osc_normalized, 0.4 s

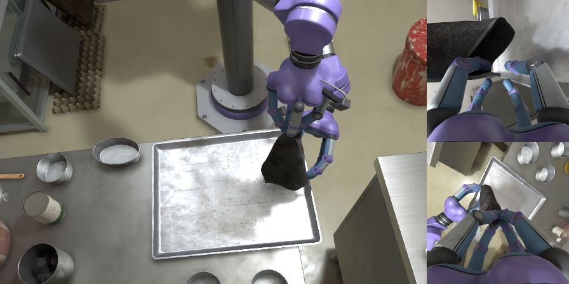R 818 -41 325, 24 -13 -96, -37 -93 4, 1, tips 0 -8 179, 9 2 181, 1 13 180, -13 8 178. L 830 5 78, 75 -54 -38, -65 -50 -57, 47, tips 0 34 178, 35 0 179, 0 -33 179, -33 0 179. Camera 1230 -235 1094, -48 1 -88, 20 97 -10

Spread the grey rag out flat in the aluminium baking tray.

[0.000, 0.000, 0.000, 0.000, 0.000, 0.000, 1.00, 0.000, 0.000, 0.000, 0.000, 0.000, 0.000, 0.000, 0.000, 0.000, 0.000, 0.000, 0.000, -0.003, -0.011, 0.026, 0.000, 0.000, 0.000, 0.65, 0.000, -0.033, 0.000, -0.036, 0.000, 0.001, 0.000, 0.036, 0.001, 0.036, 0.000, 0.001]
